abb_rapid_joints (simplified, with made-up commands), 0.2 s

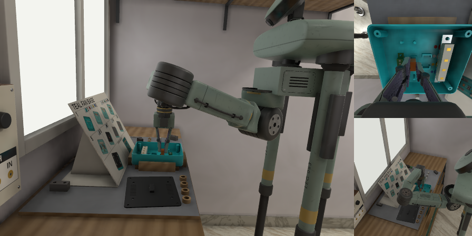R joints -35 107 85 129 73 81 -3, 540 -199 835, 0 -3 -100, 100 0 0, 13. Torso joints 586. Base. Camera 536 751 1144, -5 -98 -19, -100 4 6
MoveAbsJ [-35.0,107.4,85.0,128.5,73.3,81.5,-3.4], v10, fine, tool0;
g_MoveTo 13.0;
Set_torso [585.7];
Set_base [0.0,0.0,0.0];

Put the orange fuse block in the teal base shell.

MoveAbsJ [-35.2,107.4,85.0,128.2,73.2,81.6,-2.9], v20, fine, tool0;
g_MoveTo 7.2;
Set_base [-0.1,0.1,0.0];
